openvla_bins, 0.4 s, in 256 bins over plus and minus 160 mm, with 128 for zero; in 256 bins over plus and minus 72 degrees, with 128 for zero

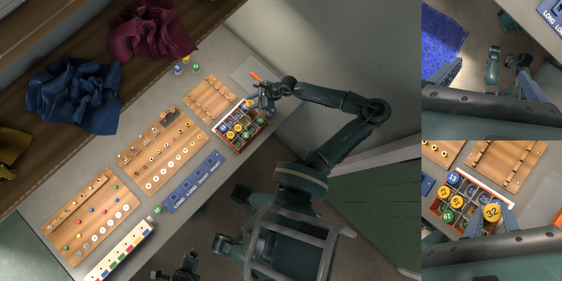R 173 -165 1194, -54 18 82, 0 -98 22, 35. L -79 438 934, 1 22 97, 38 -90 20, 110. Base. Camera 1239, 0 -23 -97

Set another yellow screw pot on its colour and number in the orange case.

139 145 124 128 128 128 67 128 128 128 128 128 128 255 128 128 128
